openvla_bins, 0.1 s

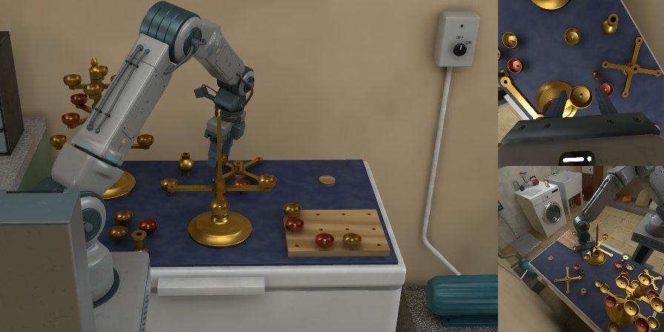R -75 -23 1815, -20 81 56, 49 -42 77, 55. Base. Camera 1019, 1 -87 -49

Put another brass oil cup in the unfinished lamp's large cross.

128 125 127 128 128 128 127 128 128 128
